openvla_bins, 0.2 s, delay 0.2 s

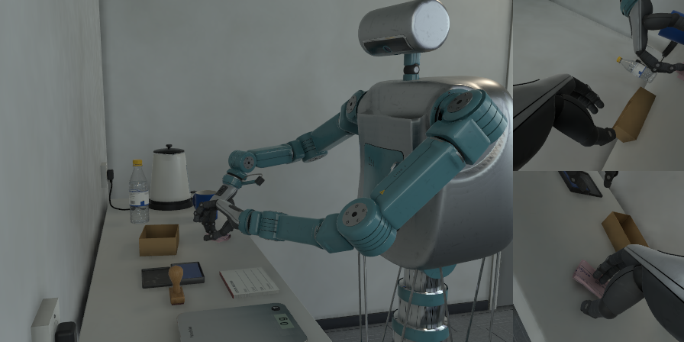R -105 181 1538, 7 97 22, -80 19 -58, 44, tips 15 18 124, 21 76 125, 4 76 125. L -141 152 1339, -76 53 37, 40 84 -37, 40, tips 15 -20 125, 21 -74 125, 4 -74 125. Camera 454, 0 -99 -16

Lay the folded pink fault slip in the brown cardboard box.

128 128 128 128 128 128 116 128 128 128 128 128 128 128 128 128 128 128 128 128 128 128 106 128 128 128 128 128 128 128 128 128
